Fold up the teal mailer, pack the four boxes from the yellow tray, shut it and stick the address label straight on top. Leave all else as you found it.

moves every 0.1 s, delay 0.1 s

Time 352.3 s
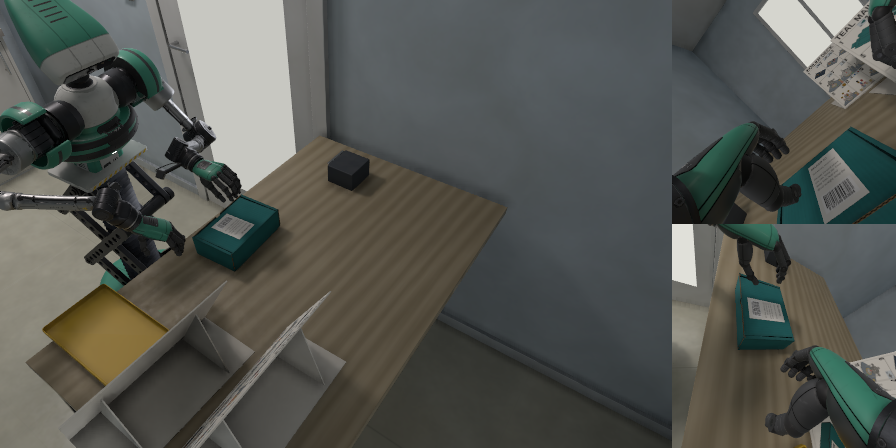C543 R368737475490599498595510529066t515506624i521587626m504587625r488588622l472589609e267677470 L408734529550583476435555553045t515486624i521426625m504425625r487424622l473422610e366744632

R467503451500517498500t500495500i500505500m500505500r500505500l500504498 L489498466510503506500i500493500m500494500r500495500l500495500e512480462
R465506453500518498500 L488500465511504507500t500502500i500494500m500494500r500495500l500495500e504483459
R464507454499519498500t500495500i500505500m500505500r500505500l499507498 L487500464511504507500t500504500i500495500m500495500r500496500l500496500e499483457
R464509455499520498500 L487500463511504506500r500496500l500497500e500478459
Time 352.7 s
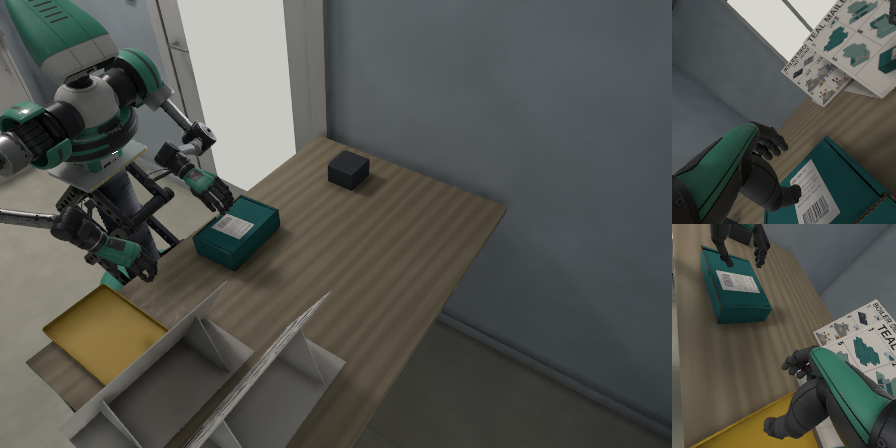C543 R353739456494600500600506504076t515501624i521592626m504592625r488593622l473591609e251684473 L402735515542590488434539563055t515488624i521418625m504418625r487418622l473415610e369736615

R465510456500520499500t500495500i500505500m500505500r500505500l499507497 L487500463511504505500t500505500i500495500m500496500r500495500l500496500e505469462
R465510456500520499500 L488500464511504505500e508462464
R464510456499520499500t501495500i500505500m500505500r500505500l500505498 L488500464511504506500t500505500i500495500m500495500r500495500l500498499e505458465
R464510456499520498500 L488503465511504506500t500503500i500497500r500497500l500498499e499458465
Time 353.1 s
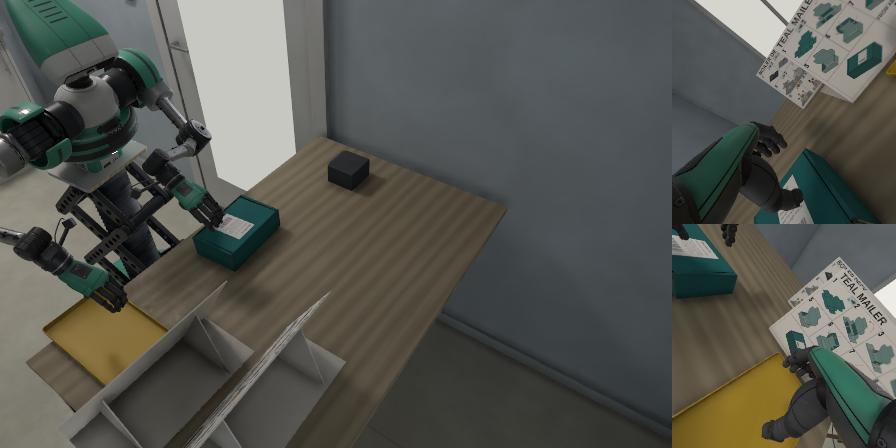C543 R337744436496600501596504472089t515495624i521599626m504599625r488599622l472599605e241691477 L396735499533594503435521573067t515494624i521412625m504413625r487411622l473411609e370722600

R464510456499520498500t500496500i500504500m500505500r500505500l500503498 L488508466511504505500t500505500i500495500m500495500r500495500l500495498e492459465
R465510457499520499500t500497500l500502499 L491517472510503504500t500503500i500497500r500497500l500498500e489466470
R465510457499520499500t500496499i500504499m500505500r500504500l500504498 L495525482509502504500t500504500i500496500m500496500r500496500l500498500e489476479
R469514461499517499500r500503500 L499533492507501503500t500503500l500498499e491486487
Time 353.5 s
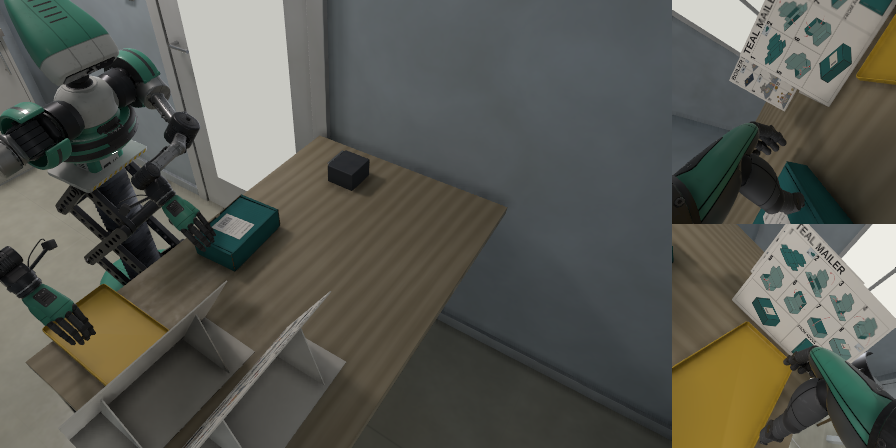C543 R322748418499600501584501446096t515490624i521604625m503604625r487604622l472602603e235695480 L392743490529594517437505578075t515498624i521408625m504408625r487407622l473407608e366707587

R474521468499514499500t500497499i500503499m500503500r500503500l500503498 L500536497506501503500t500503500i500498500m500497500r500498500l500497499e492491491
R482527477499509500500 L501529499504500502500e494494493
R489532485499504500500 L501516500e497498497
R496527492499501500500l499502499e505492496 L500504500
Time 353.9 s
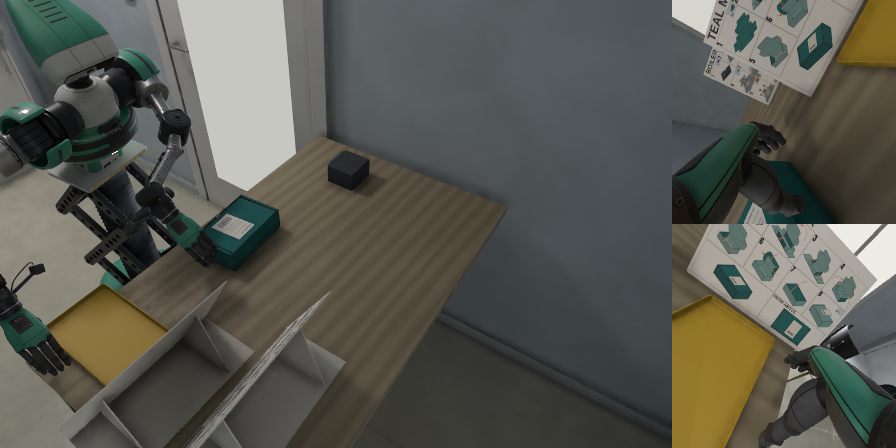C543 R315760409500600501578501437096t515488623i521606624m503606625r487607622l473602604e235695480 L392753489527594521437500578079t515500624i522406625m504406625r487406622l473405607e363705584

R498515497
hold
hold
R500499501
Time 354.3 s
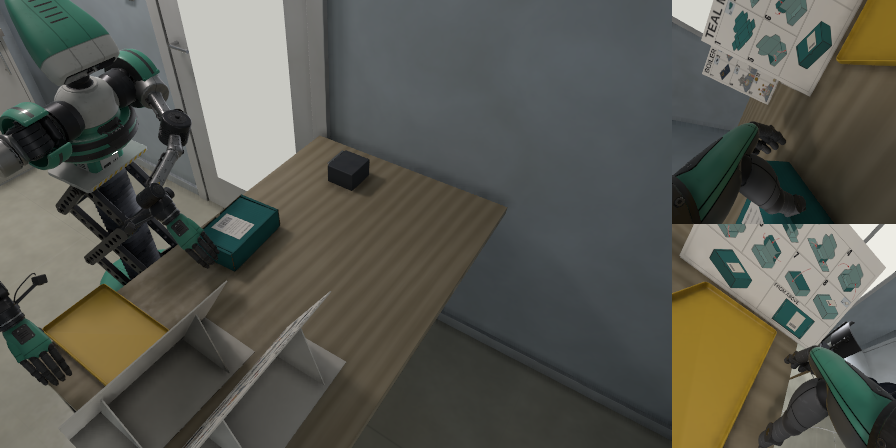C543 R315762409500600500578500437096t515488623i521606624m503606625r487607622l472604602e236693479 L392753489527594521437501578079t515500624i522406625m504406625r487406622l473405607e363705584

hold
hold
L499499501
L498499501
hold
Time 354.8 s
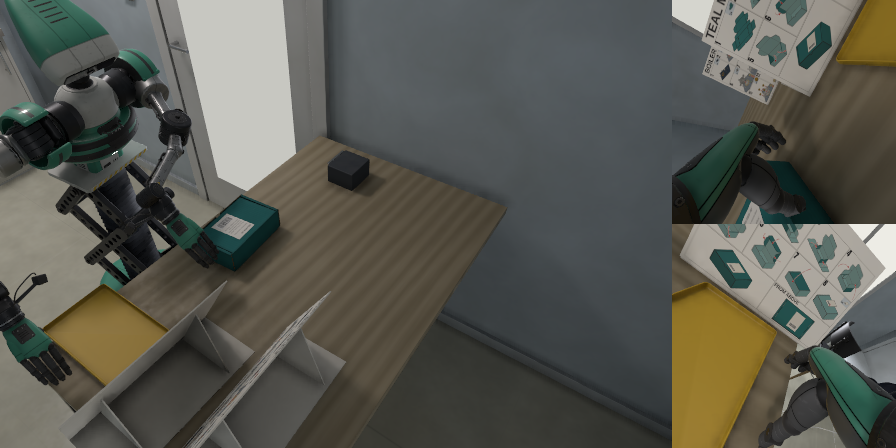C543 R315762409500600500578500437096t515488623i521606624m503606625r487607622l472604602e236693479 L392753490527594521437501578079t515500624i522406625m504406625r487406622l473405607e363705584

hold
hold
R501506502 L501508502e501500501
R502513504 L502516504e503501502
R503516505 L503521505e502504503
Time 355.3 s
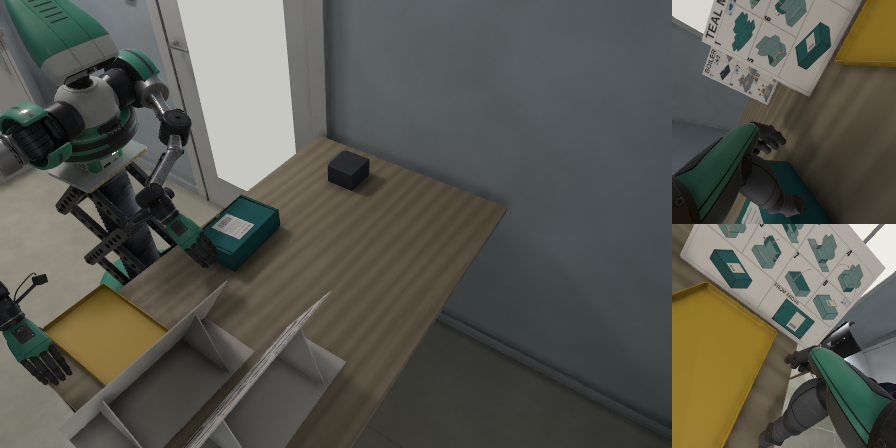C543 R315764410500600500578500437096t515488623i521606624m503606625r487607622l472604602e237693479 L392756490527594521437501578079t515500624i522406625m504406625r487406622l473405607e364705585

R503515505 L503521505e501507503
R504512506 L503517506e503508505
R504510507500499500500e502495497 L503513508
R505506508 L504507509
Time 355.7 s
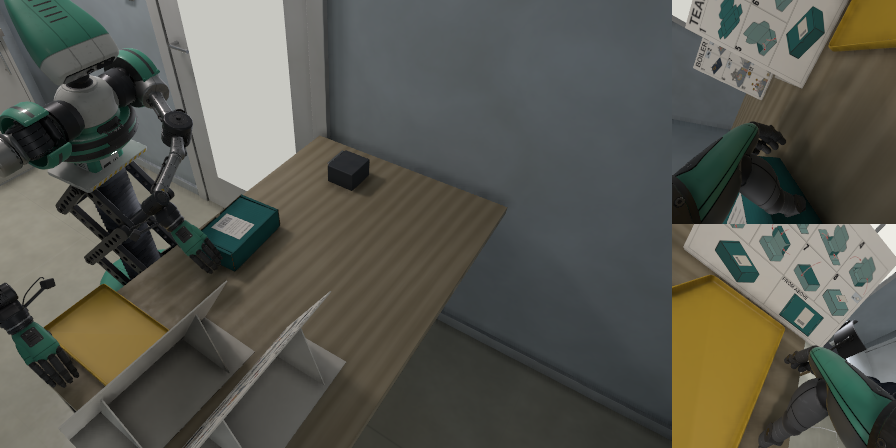C543 R317769412500600500578500437096t515488623i521606624m503606625r487607622l472604602e238692478 L393762492527594521437501578079t515500624i522406625m504406625r487406622l473405607e365708587

R506503510 L506503511
R512500516 L508500516
R516500523 L509500523500501501500
R519499527 L511500528
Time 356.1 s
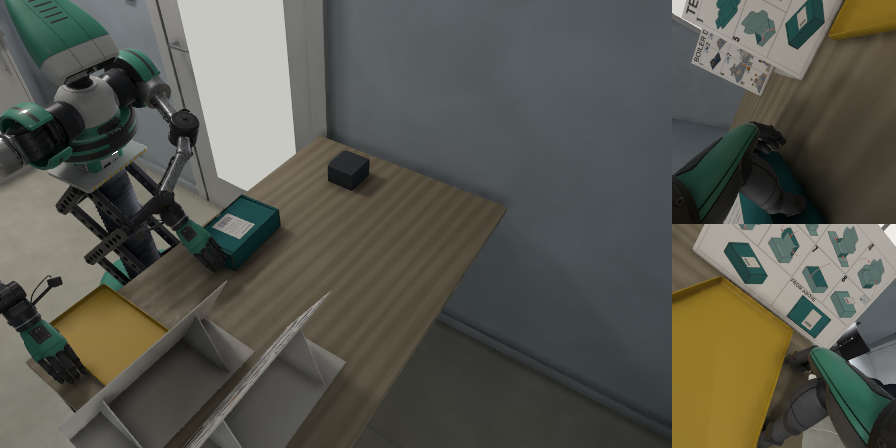C543 R321771418500600500578500438096t514488623i521606624m503606625r487607622l472604602e238691478 L396764499527594521438501578079t516500624i522406625m504406625r487406622l473404607e372710594

R520499528 L511500528t498501500
R520499528 L510500527501500500500l499500500
R520499528t501500500 L510500527501501500500
R519500528 L509500527e516500527
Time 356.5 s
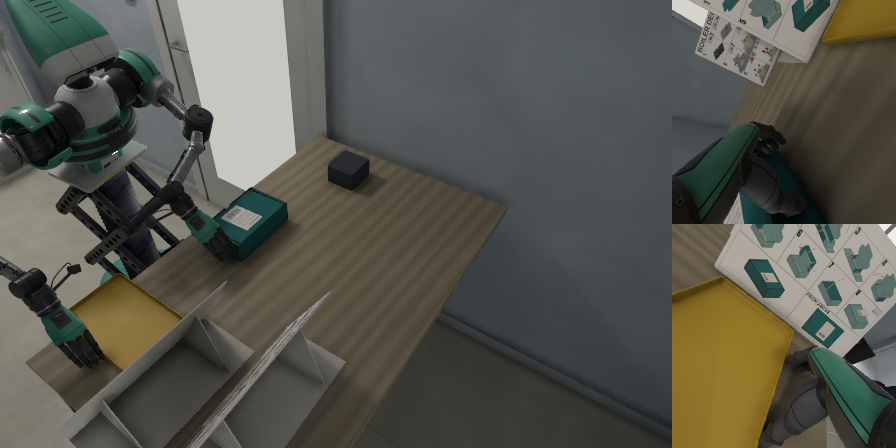C543 R328771428500600500578500438096t514488623i521606624m503606625r487607622l472604602e239691478 L400764508527594521438501579080t515501624i522406625m504406625r487406622l473405607e379712605

R519500528 L510500528e515499527
R519499528 L510500527e513499526
R520499528 L510501527500501501500l498498499e511502527
R520499528 L509500527e508505527
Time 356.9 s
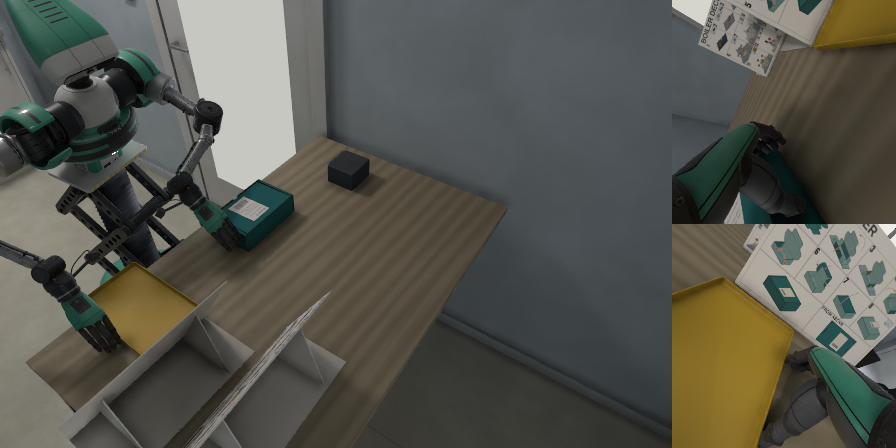C543 R336771439500600500578500438096t515488623i521606624m503606625r487607622l472604602e242690476 L404764519527594520439501579080t515501624i522406625m504406625r487406622l473405607e385712616

R519500528 L510500527e506506527
R519500528 L510500527e506503526
R519500528 L510500527501500500500t500499500
R519500528 L509500527501501500500l499497499
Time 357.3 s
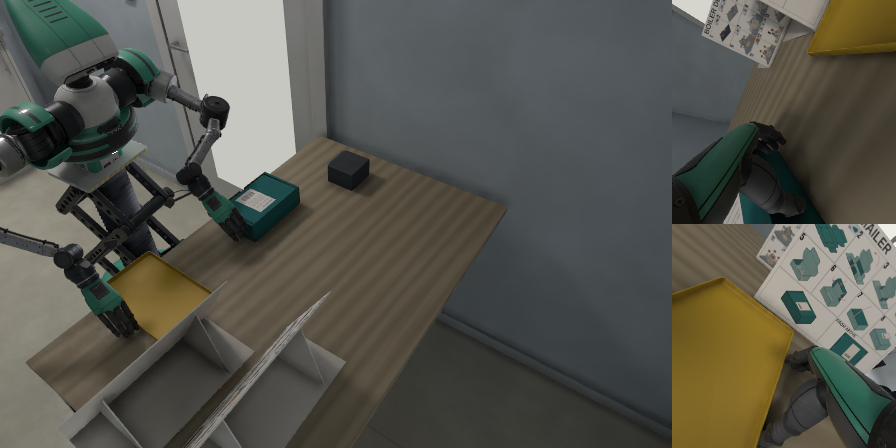C543 R345771450500600500578500438096t515488623i521606624m503606625r487607622l472604602e248689474 L408764530527594520440501580080t515501624i522406625m504406625r487406622l472406607e388714627

R519500528 L509500527500501500500l499496498
R519499528 L510500526
R520499528 L510500525t500501500
R519499526e523496495 L509500523
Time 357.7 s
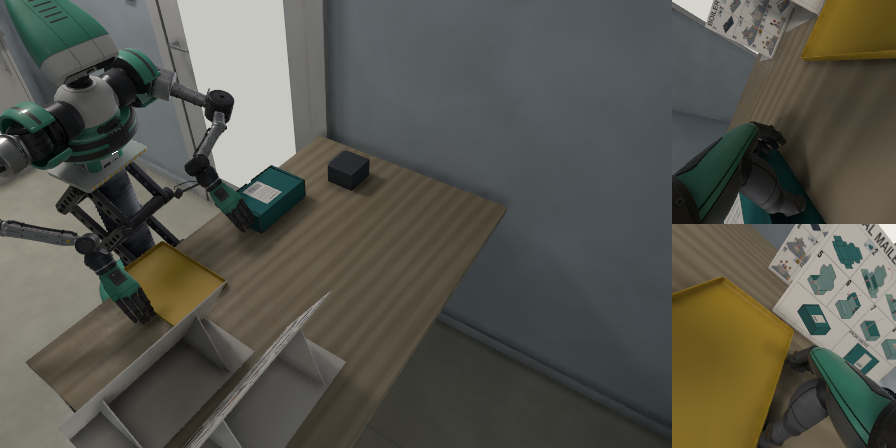C543 R352771461500600500578500438096t515488623i521606624m503606625r487607622l472604602e255689472 L413764540528594520441501581079t515500624i522406625m504406625r487406622l473405607e390714638

R516500524e522495496 L508500521500501500500l498497499
R513499520 L507500518
R511500516 L506500515
R506500509 L503500509
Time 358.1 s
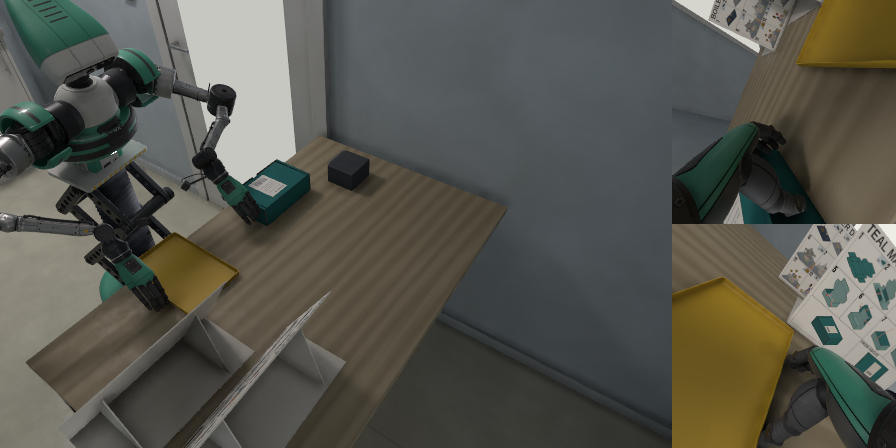C543 R359771470500600500578500438096t515488623i521606624m503606625r487607622l472604602e263687470 L416764548528594519442501581079t516500624i522406625m504406625r487406622l472402606e390713646

Ll499500500
Ll499501500
R500499500 L500499500
Ll500501500
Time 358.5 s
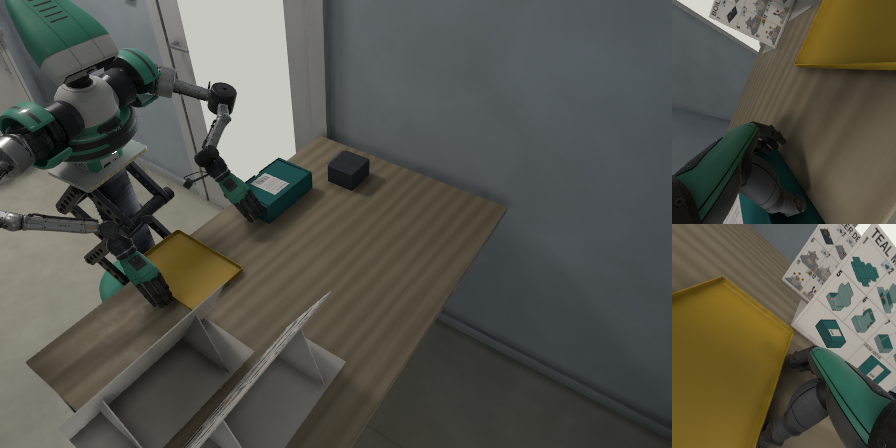C543 R360771472500600500578500438096t515488623i521606624m503606625r487607622l472604602e264687470 L416764550528594519442501581080t515501624i522406625m504406625r487406622l471402606e390713646

Ll499497499
Ll500502501
R500499501 L501499501
Ll501506502
Lt499500500
hold
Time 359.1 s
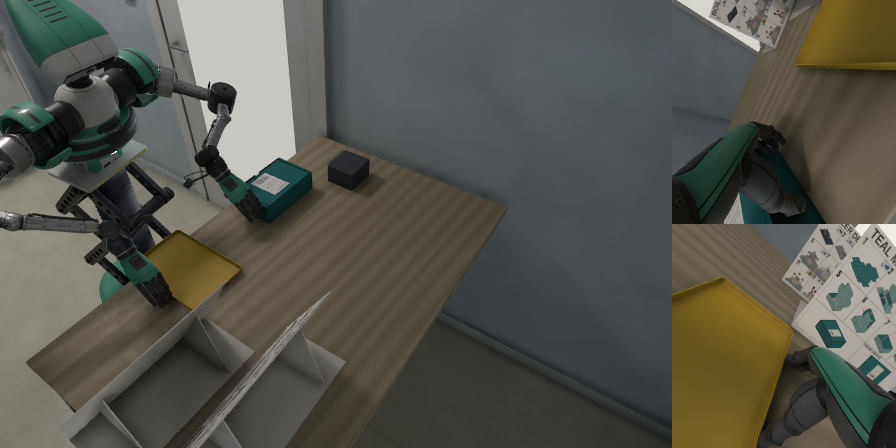C543 R360770472500600500578500438096t515488623i521606624m503606625r487607622l472604602e264687470 L417764550528594519442501581080t516501624i522406625m504406625r487406622l473406607e390713646

Ll500501501
R506499505 L503500506
R515499515500499500500 L510500516l500502501
R523499522 L515500525500499501500l499501500e500493522
R526500524500499500500 L517500529
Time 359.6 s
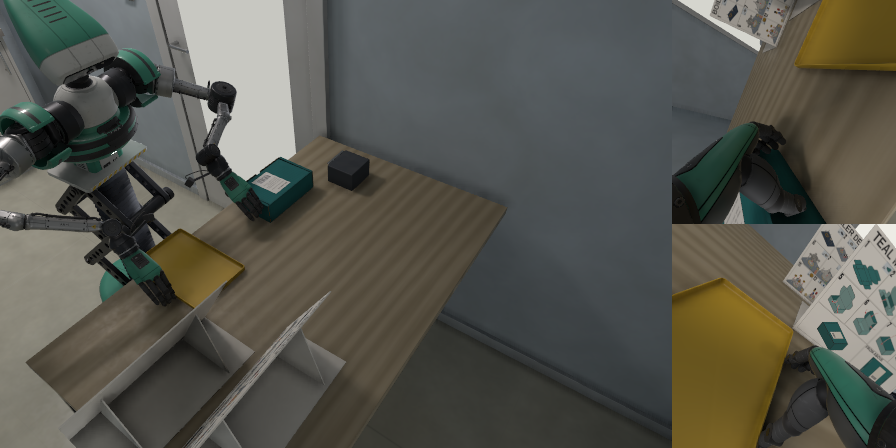C543 R364770476500600501579500439096t515488623i521606624m503606625r487607622l472604602e270687469 L419764554528594519442501581080t515501624i522406625m504406625r487406622l473406607e390711651

R527500523500499500500e536497502 L517500528l499502501
R526499522e534495503 L516500528l499501501
R527499521 L516500527l500502501
R527500522500499500500 L517500528l499499499
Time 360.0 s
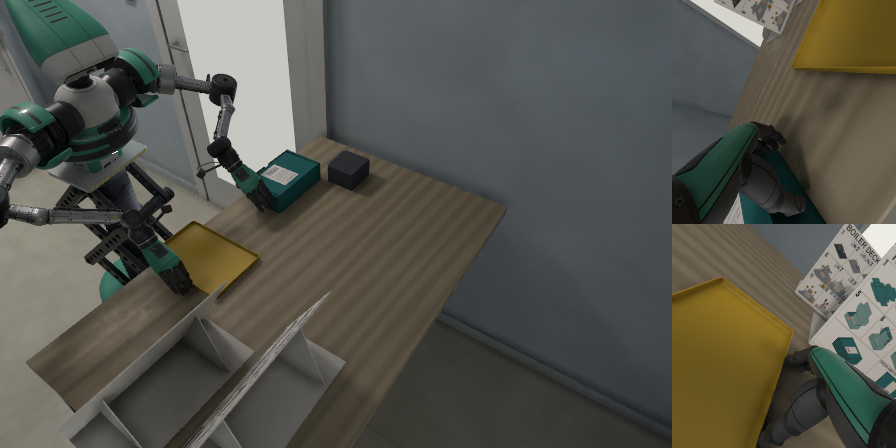C543 R375770484500600501580501439096t515488623i521606624m503606625r487607622l472604602e284686470 L426764565527594520441500581080t515500624i522406625m504406625r487406622l472406608e389709661

R527500522 L517501528500499500500
R527499521 L516501528l499499499
R527499521 L516500526l499497499
R528499521e531499512 L515499525t499501500l500499500
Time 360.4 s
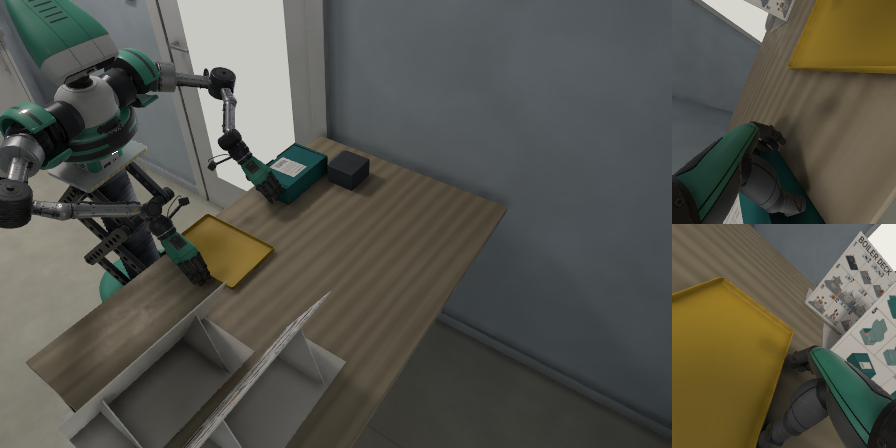C543 R386771493499600501580501440096t515487623i521606624m503606625r487607622l472604602e297687474 L433764576527594520441500580079t515500625i522406625m504406625r487406622l472405607e386707670

R528499521500499499500e531499514 L513500522l500498499
R527499521 L511500518l500501500
R527499521 L506494510l500502500
R527500521500499500500 L499483499l500505502
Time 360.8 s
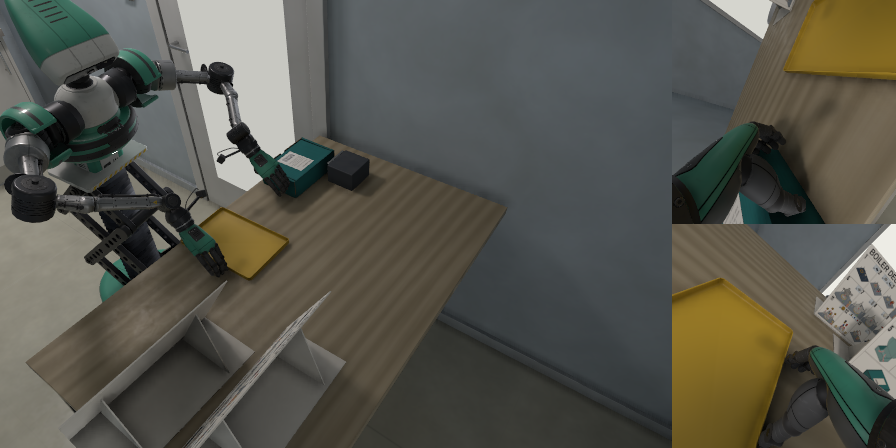C543 R399770502500600501581501441096t515487623i521606624m503606625r487607622l472604602e309687479 L438763585527594520440500580080t515501625i522406625m504406625r487406622l473404606e384705675

R527500521t501501500 L494469493l499501500
R527499521 L493457495l500502501e504484501
R527499521e526502521 L494449500l500499500e503480503
R527499522e525502523 L494446502l500498500
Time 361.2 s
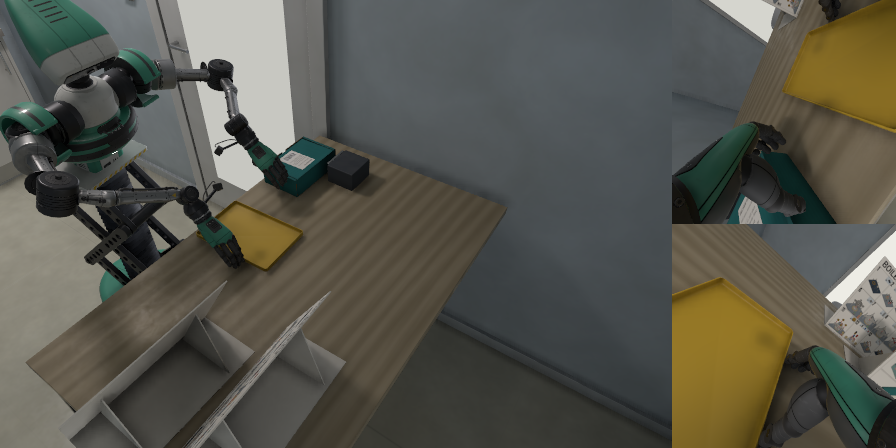C543 R410771511499600501581501441096t515488623i521606624m503606625r487607622l472604602e320689487 L436748583528594520440501580080t514501625i522406625m504406625r487406622l473407607e386700676

R527499521499499499500e524503524 L491456512499500502500t501502500i499497500m500498500r500497500l500496499
R527500521 L485476529497502505500
R526499520 L480493543495503508500t500504500i500495500m500496500r500495500l500496498
R524499520t501501500 L478497547494504508500t500503500
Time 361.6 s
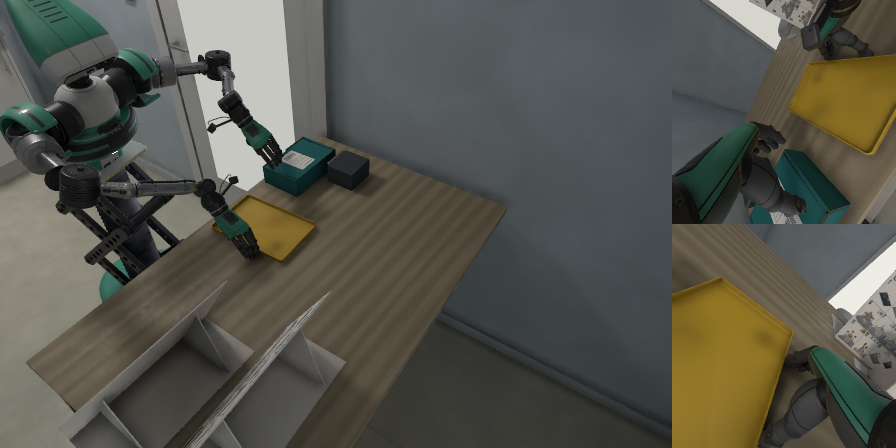C543 R421771518499600500582501442096t515488623i521606624m503606625r487607622l472604602e330691497 L431736590524596517442500581085t515503625i521403625m504404625r487403622l472403606e379694686

R521499517t502502500 L478498548494504509500t500504500i500496500m500495500r500496500l500496498
R517499514t502504501 L478498547495504509500
R511499509 L478498547495504509500t500504499i500497500m500495500r500496500l499496498
Rt501503501 L478498546494504509500i500498500
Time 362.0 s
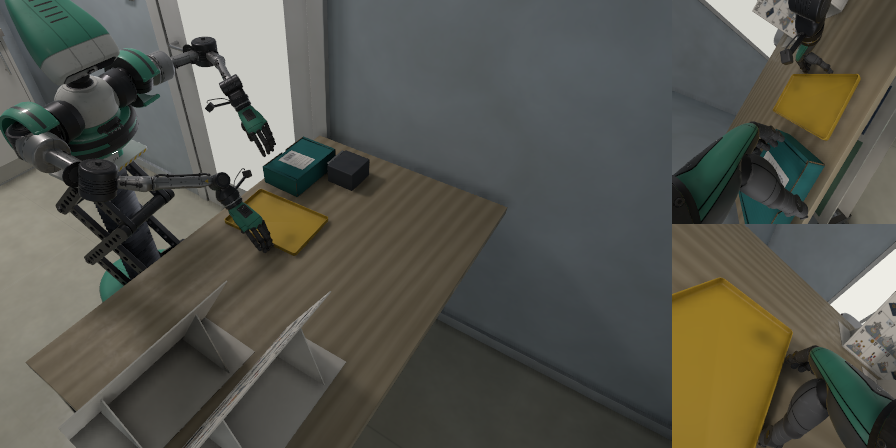C543 R429770524499600500582500442096t516491623i521606624m503606625r487607622l472604602e335694505 L423735610514599508447500585094t515508624i521398625m504399625r487398622l473399604e362687703

R501500501t500498500 L479498547494504509500t500504499i500496499m500496500r500495500l499497498
Rt499497500 L479498547495504509500
Rt499496500 L483498537496503508500l500498499
L491499519
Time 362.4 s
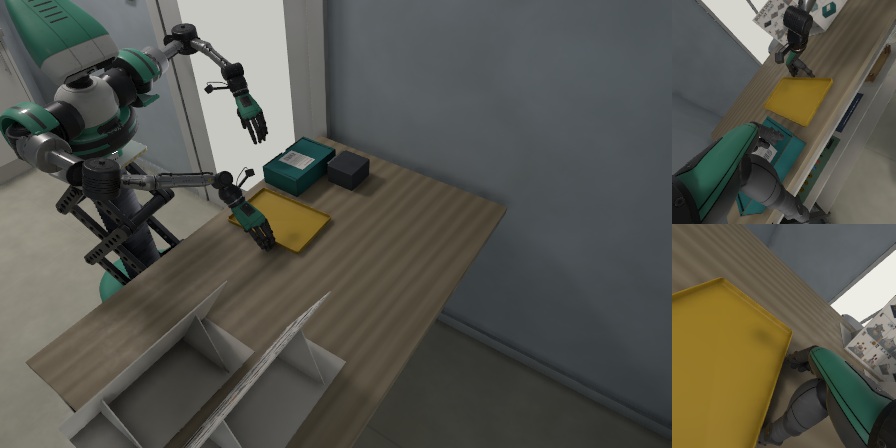C543 R429770525500600500582500442096t515488623i521606624m503606625r487607622l472604602e335694505 L413734630502600500452501588096t515512623i521394624m503394625r487393622l472398604e344680712

hold
hold
hold
R500499500 L500500501
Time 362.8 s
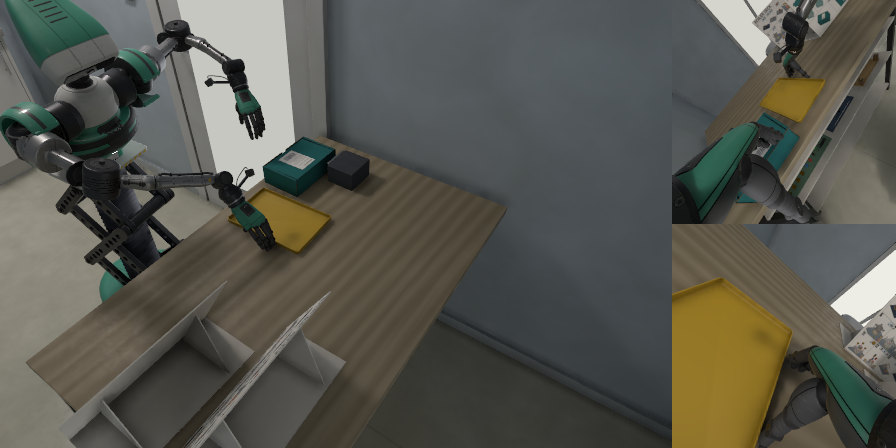C543 R430771525500600500582500442096t515488623i521606624m503606625r487607622l472604602e335694505 L413734631500600500452500588096t515512623i521394624m503394625r487393622l472396602e343680712

R499498500
R497491496
R495483492e494487489
R495473490e493482487
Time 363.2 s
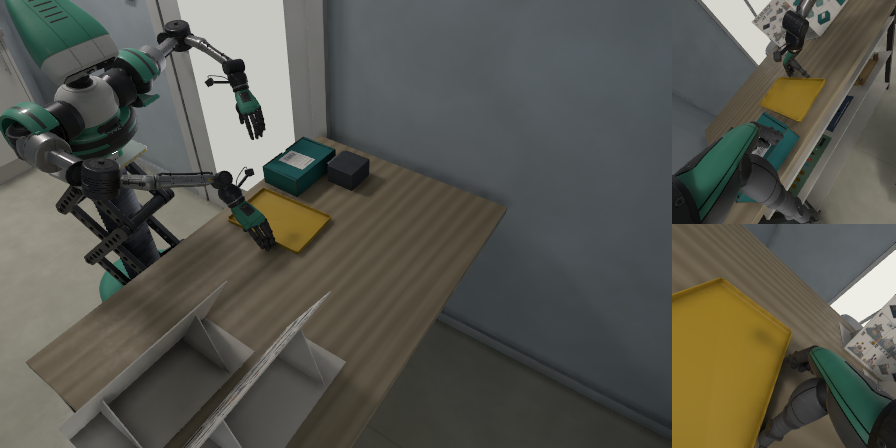C543 R429768524500600500582500442096t515488623i521606624m503606625r487607622l472604602e334692503 L413735631500600500452500588096t515512623i521394624m503394625r487393622l472396602e343680712

R494467491e492481487
R494462492e491480487 Le500503500
R495460492t500502501i500497501m501498500r500497500l500498501e490479488
R493462485501499501500
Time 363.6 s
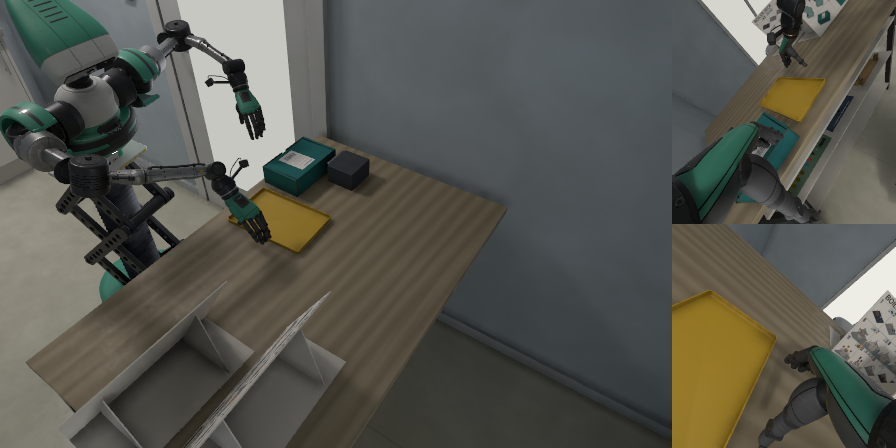C543 R426753520500600500582499442096t515488623i521605624m504605625r487606622l472604603e330684498 L413735631500600500452500588096t515512623i521394624m503394625r487393622l472396602e343681712

R492464477501499502500t500504501m500497500
R490467472501499502500t500504501i500498501m500499500r500497500l500498501
R490467472501498502500t500512503i500493502m500497501r500495500l500497502
R490466472501498502500t500504500i500495500m500495500r500497500l500499501
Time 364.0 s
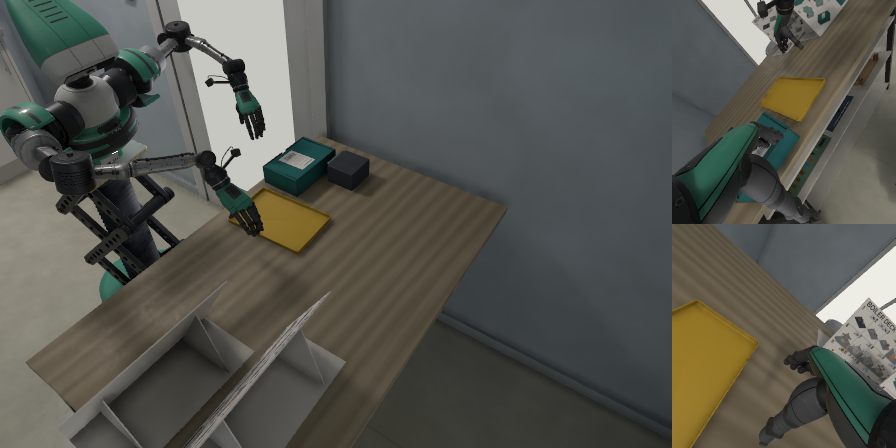C543 R423740511499600501582502443095t515493624i521602625m504603625r488602622l472601604e324678491 L413735631500600500452500588096t515512623i521394624m503394625r487393622l472396602e343681712

R489467472501499502500t500502500i500499500r500496500e483485487
R489467472501499502500i500503498m500496499r500496500l500497502
R490467472501499502500t500501499i500502498m500495500r500496500
R490466472501499502500t500503499i500498498m500495500r500496500
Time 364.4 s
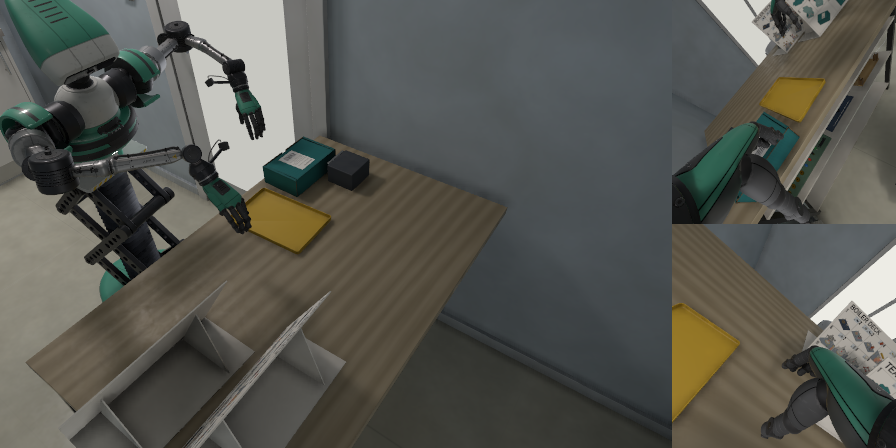C543 R418727500496600502584504445084t515497625i521595627m504597625r488597622l472599605e317673486 L413735631500600500452500588096t515512623i521394624m503394625r487393622l472396602e343681712

R490466472501499502500i500498498m500495500r500496500l500498501
R490466472501499502500t499505500i500510497m500495500r500496500
R490467472502499502500t500509501i500503500r500496500l500495502e488490496
R490467472501499502500t501521500i500493501m500494500r500497500l500495502e491487498
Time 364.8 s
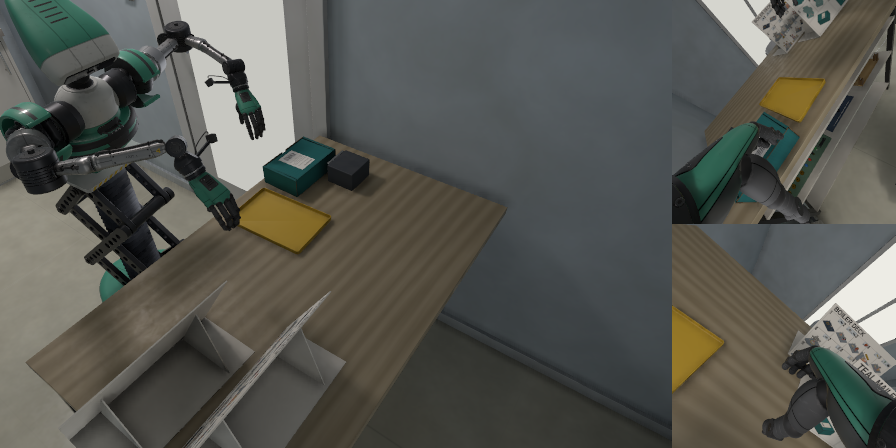C543 R414711487493600504584508447077t515503625i521600625m504590625r488591622l472595607e312669483 L413734631500600500452500588096t515512623i521394624m503394625r487393622l472396602e343681712

R490466472501499502500t500503500i500493500m500496500r500497500l500497501
R490467473501498502500t500500499i500493499m500495500r500495500l500495501
R490470475i500493499l500495501
R494480483t500508499i500501500r500498500l500497501
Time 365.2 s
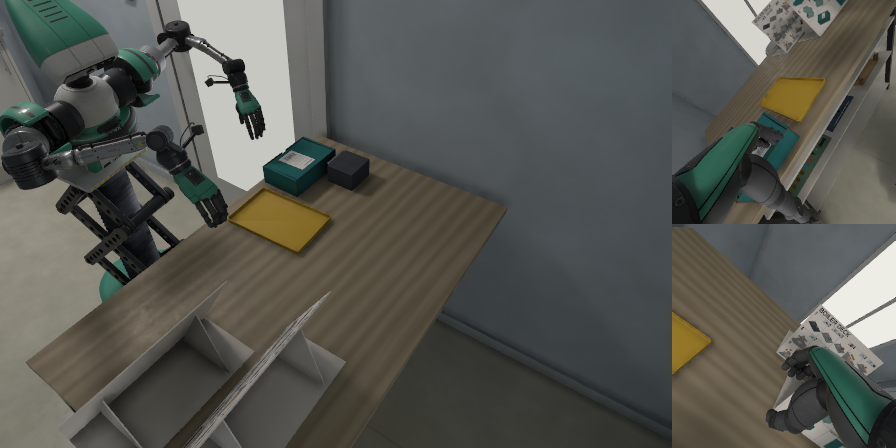C543 R409698476491599506585511449061t515510624i521588625m504585625r488586622l472588609e309665483 L413735631500600500452500588096t515512623i521394624m503394625r487393622l472396602e343680712

Rt500499500i500499500r500499500l500499500
R500499500i500497500
hold
Rt500498500
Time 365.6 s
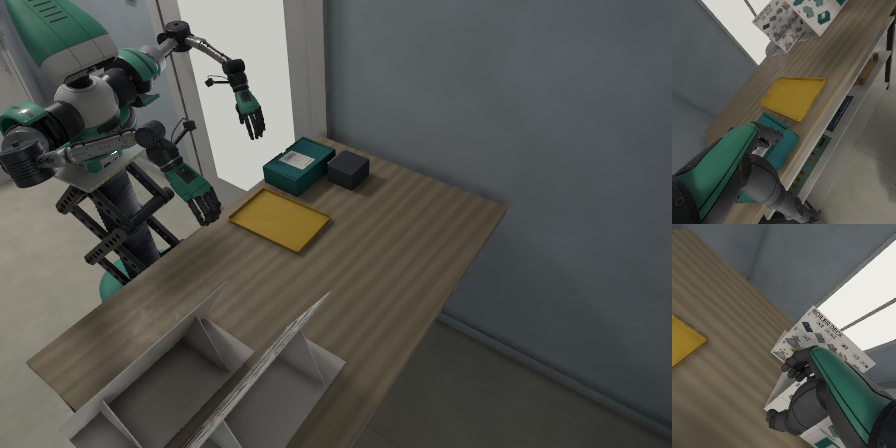C543 R409696474491599506585511449060t515510624i521586626m504584625r488585622l472587609e309664483 L413735631500600500452500588096t515512623i521394624m503394625r487393622l472396602e343680712

B502495500
B505486500
B508475500
B511465500
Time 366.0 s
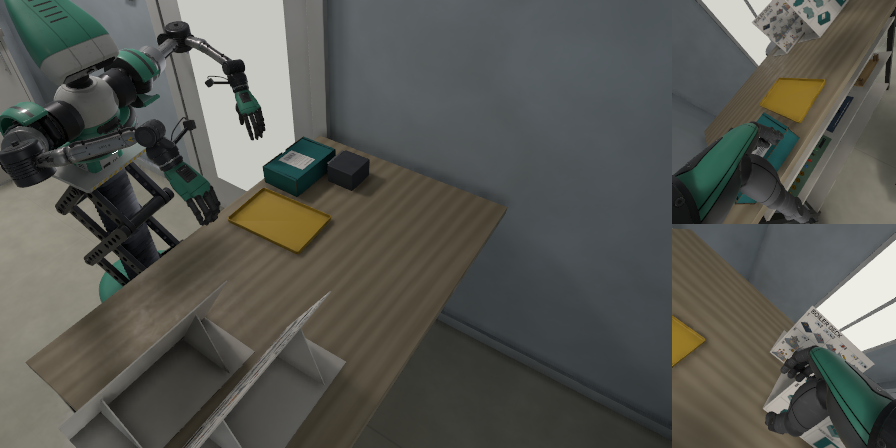C543 R409695472491599505585510449060t515509624i521584626m504584625r488585622l472587609e308664478 L412735628500600499452501588096t515512623i521394624m503394625r487393622l472396602e342680706

R499502494501500500500 B514456500
B517448500
B519442501
B521437501
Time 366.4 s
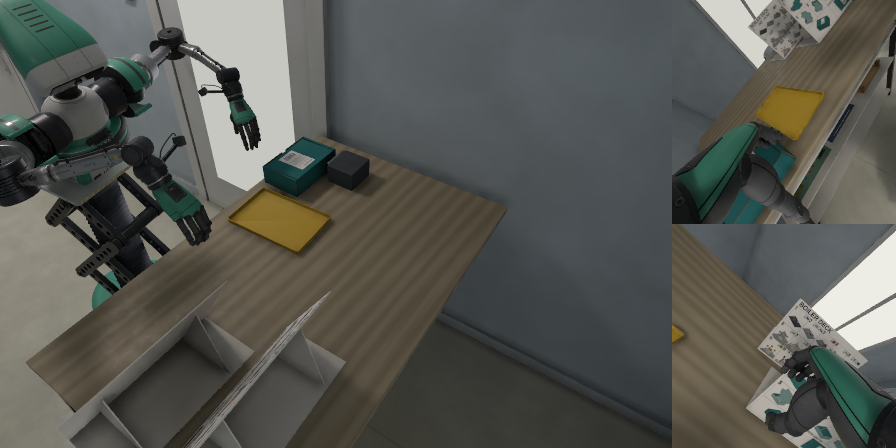C543 R405696448491599506585511449060t515509624i521584626m504584625r488585622l472587609e305664457 L409735605500600499452500588096t515512623i521394624m503394625r487393622l472396602e339680685

B522434500
B523432500
B523432500
B522433500
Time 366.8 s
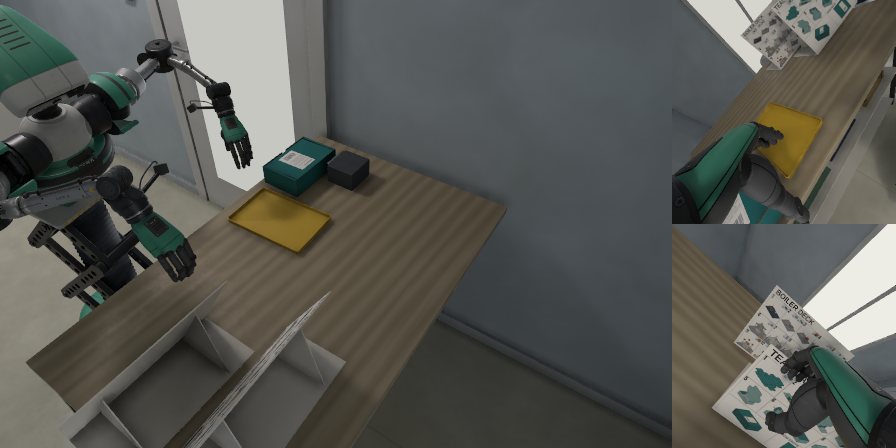C543 R402696423491599506585511449060t515509624i521584626m504584625r488585622l472587609e302664428 L405734580500600500452500588096t515512623i521394624m503394625r487393622l472396602e335680657

B520437500
B519443501
B517450501
B514458500
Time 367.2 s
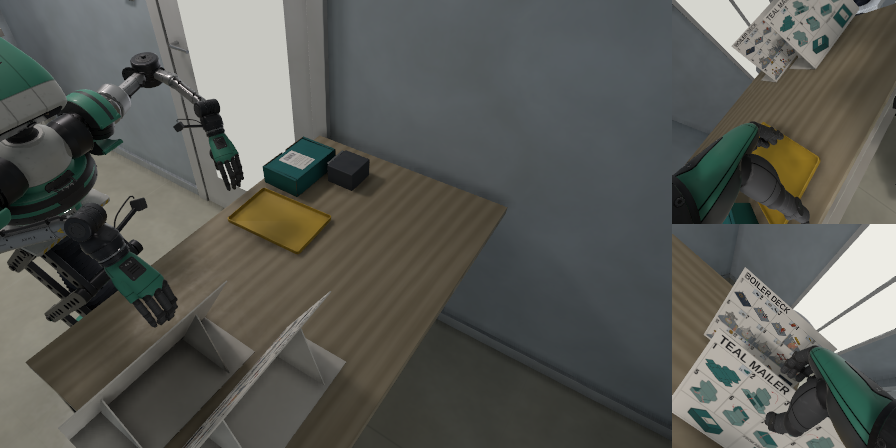C543 R398696396491599506585511449060t515509624i521584626m504584625r488585622l472587609e298664403 L402734553500600500452500588096t515512623i521394624m503394625r487393622l472396602e332680632

B511467500
B508477500
B504488500
hold
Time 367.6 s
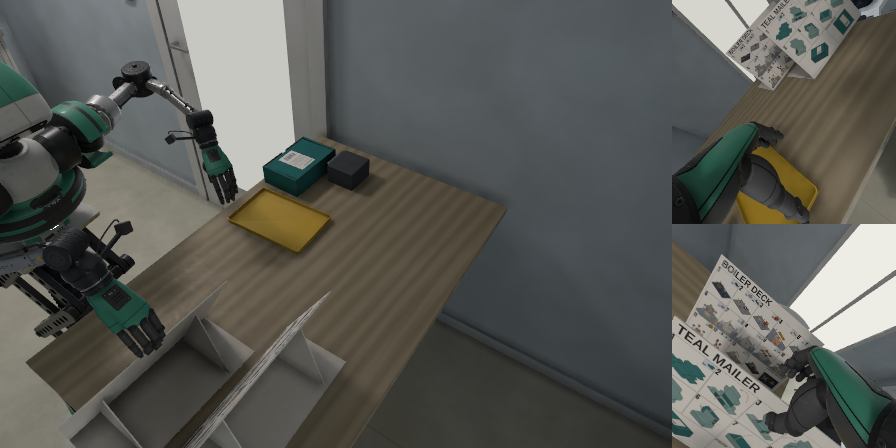C543 R397696383491599506585511449060t515509624i521584626m504584625r488585622l472587609e297664393 L400734540500600500452500588096t515512623i521394624m503394625r487393622l472396602e330680621

hold
hold
hold
R499501497
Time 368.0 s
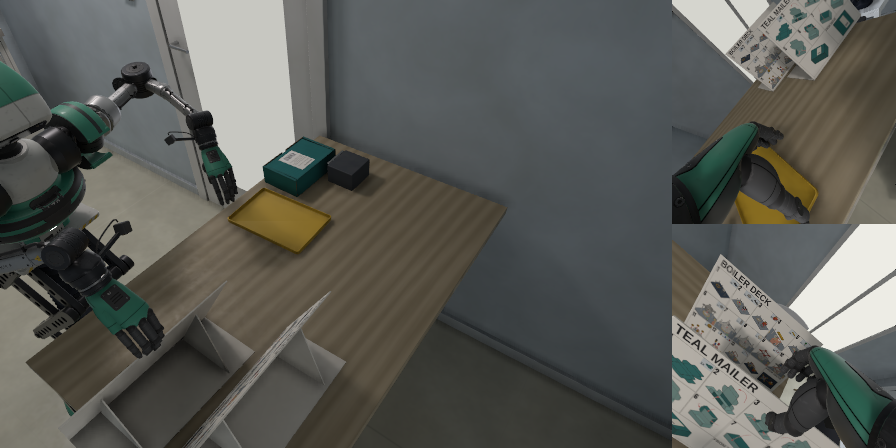C543 R397696384491599506585511449060t515509624i521584626m504584625r488585622l472587609e297664393 L400735541500600499452500588096t515512623i521394624m503394625r487393622l472396602e330680621

hold
hold
hold
hold
